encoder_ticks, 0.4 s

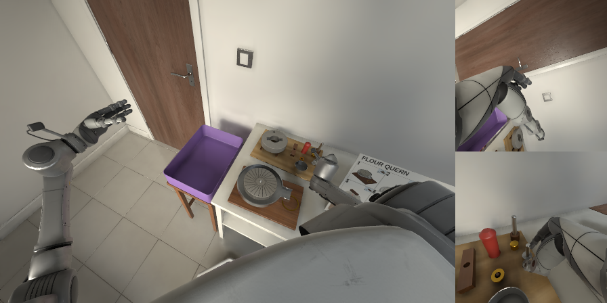R joints -15 41 -10 81 -17 -51 137, 418 -689 39, 49 -11 -86, -9 -99 7, 18, tips 15 27 134, 16 74 136, 7 47 80, -11 43 71. L joints 24 19 -2 85 -87 50 -136, 676 95 445, 0 -99 17, -96 5 29, 104, tips 9 10 133, 25 -112 135, 7 -113 135, -11 -113 131. Torso joints 924. Camera 124 -32 815, 56 -25 -79, -41 -91 0
1881,2520,1931,2968,1855,1470,3605,18,15,27,134,16,74,136,7,47,80,-11,43,71,2323,2268,2023,3015,1060,2622,501,104,9,10,133,25,-112,135,7,-113,135,-11,-113,131,924

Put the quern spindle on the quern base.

1892,2515,1925,2945,1847,1480,3614,18,15,27,134,16,74,135,7,47,81,-11,44,71,2323,2268,2023,3015,1061,2622,501,104,9,10,133,25,-112,135,7,-113,135,-11,-113,131,924
